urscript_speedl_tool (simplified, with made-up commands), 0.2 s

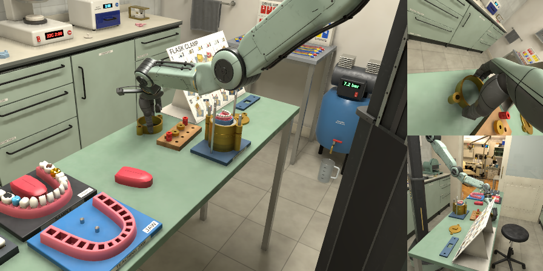R -160 610 1204, 10 99 2, -16 0 99, 90, tips 20 2 149, 31 112 150, 8 110 150, -13 49 80. Base. Camera 1489, 3 48 88, 100 -6 0

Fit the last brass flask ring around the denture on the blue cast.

speedl(in_tool([0.000, 0.000, 0.000, 0.00, 0.00, 0.00]), a=5)
rq_move(96)
set_thumb([0.006, 0.129, -0.001])
set_index([-0.005, -0.070, 0.005])
set_middle([0.000, -0.059, -0.005])
set_ring([0.000, 0.002, -0.017])
set_base([0.000, 0.000, 0.00])
